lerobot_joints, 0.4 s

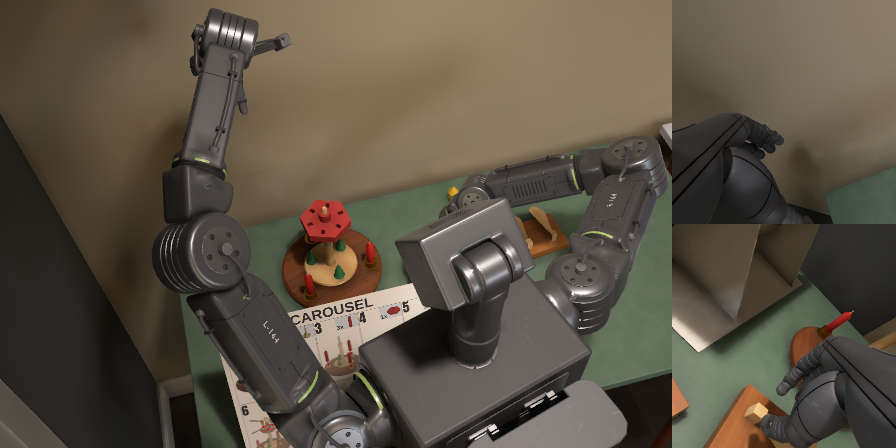R joints 80 63 -111 113 102 -35 -46, 407 -182 77, -2 -1 -100, 16 99 -1, 12, tips 13 22 104, 13 57 105, 5 37 62, -8 34 56, -18 33 50. L joints 145 16 -120 62 118 -77 38, 582 101 587, 0 0 -100, -100 0 0, 81, tips 13 10 103, 18 -89 104, 3 -90 105, -11 -90 102, -24 -88 86. Torso joints 723. Base. Camera -310 340 1439, 54 -24 -80, -48 -87 -6
{"right_j1.pos": 80.5, "right_j2.pos": 63.3, "right_j3.pos": -110.9, "right_j4.pos": 112.7, "right_j5.pos": 102.2, "right_j6.pos": -35.3, "right_j7.pos": -45.9, "right_grip.pos": 15, "right_thumb_x.pos": 12.7, "right_thumb_y.pos": 22.0, "right_thumb_z.pos": 104.3, "right_index_x.pos": 12.8, "right_index_y.pos": 56.7, "right_index_z.pos": 105.5, "right_middle_x.pos": 5.3, "right_middle_y.pos": 36.6, "right_middle_z.pos": 62.4, "right_ring_x.pos": -8.4, "right_ring_y.pos": 33.6, "right_ring_z.pos": 55.6, "right_little_x.pos": -18.1, "right_little_y.pos": 32.8, "right_little_z.pos": 50.2, "left_j1.pos": 144.7, "left_j2.pos": 16.0, "left_j3.pos": -120.4, "left_j4.pos": 61.9, "left_j5.pos": 117.5, "left_j6.pos": -77.1, "left_j7.pos": 38.1, "left_grip.pos": 100, "left_thumb_x.pos": 12.7, "left_thumb_y.pos": 10.4, "left_thumb_z.pos": 103.3, "left_index_x.pos": 17.7, "left_index_y.pos": -89.1, "left_index_z.pos": 104.2, "left_middle_x.pos": 3.3, "left_middle_y.pos": -89.6, "left_middle_z.pos": 105.2, "left_ring_x.pos": -10.5, "left_ring_y.pos": -90.1, "left_ring_z.pos": 102.1, "left_little_x.pos": -23.7, "left_little_y.pos": -87.9, "left_little_z.pos": 85.7, "t1.pos": 723.3, "forward.pos": 0.0, "left.pos": 0.0, "turn_left.pos": 0.0}

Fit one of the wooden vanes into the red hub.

{"right_j1.pos": 80.2, "right_j2.pos": 62.8, "right_j3.pos": -111.2, "right_j4.pos": 112.3, "right_j5.pos": 101.7, "right_j6.pos": -35.3, "right_j7.pos": -45.6, "right_grip.pos": 15, "right_thumb_x.pos": 13.0, "right_thumb_y.pos": 22.5, "right_thumb_z.pos": 104.4, "right_index_x.pos": 13.0, "right_index_y.pos": 56.6, "right_index_z.pos": 105.1, "right_middle_x.pos": 5.3, "right_middle_y.pos": 36.6, "right_middle_z.pos": 62.5, "right_ring_x.pos": -8.4, "right_ring_y.pos": 33.6, "right_ring_z.pos": 55.7, "right_little_x.pos": -17.0, "right_little_y.pos": 32.8, "right_little_z.pos": 49.9, "left_j1.pos": 144.7, "left_j2.pos": 16.0, "left_j3.pos": -120.4, "left_j4.pos": 61.9, "left_j5.pos": 117.5, "left_j6.pos": -77.1, "left_j7.pos": 38.1, "left_grip.pos": 100, "left_thumb_x.pos": 12.7, "left_thumb_y.pos": 10.4, "left_thumb_z.pos": 103.3, "left_index_x.pos": 17.7, "left_index_y.pos": -89.1, "left_index_z.pos": 104.2, "left_middle_x.pos": 3.3, "left_middle_y.pos": -89.6, "left_middle_z.pos": 105.2, "left_ring_x.pos": -10.5, "left_ring_y.pos": -90.1, "left_ring_z.pos": 102.1, "left_little_x.pos": -23.7, "left_little_y.pos": -87.9, "left_little_z.pos": 85.7, "t1.pos": 723.3, "forward.pos": 0.0, "left.pos": 0.0, "turn_left.pos": 0.0}
